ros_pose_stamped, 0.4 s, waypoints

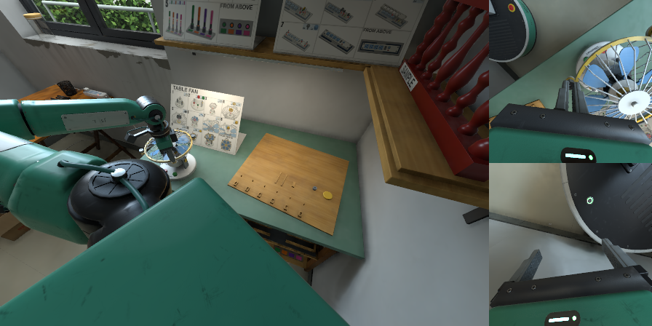R -82 -305 435, 0 1 -100, 64 77 1, 110. L 227 602 964, 0 0 -100, 30 95 0, 7. Base. Head 46 49. Camera 103 58 1469, 46 47 -75, 72 -70 0
right_pose: {position: {x: -0.0818, y: -0.3050, z: 0.4352}, orientation: {x: -0.338, y: -0.941, z: -0.006, w: 0.001}}
right_gripper: {position: 0.1100}
left_pose: {position: {x: 0.2274, y: 0.6015, z: 0.9644}, orientation: {x: -0.151, y: -0.989, z: 0.002, w: 0.001}}
left_gripper: {position: 0.0071}
base: {forward: 0.0000, left: 0.0000, turn_left: 0.000}
head: {pan: 0.801, tilt: 0.848}

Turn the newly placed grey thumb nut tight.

right_pose: {position: {x: -0.0816, y: -0.3049, z: 0.4351}, orientation: {x: -0.338, y: -0.941, z: -0.006, w: 0.001}}
left_pose: {position: {x: 0.2274, y: 0.6015, z: 0.9607}, orientation: {x: -0.520, y: -0.854, z: 0.000, w: 0.000}}
left_gripper: {position: 0.0086}
base: {forward: 0.0001, left: -0.0001, turn_left: 0.000}
head: {pan: 0.799, tilt: 0.849}
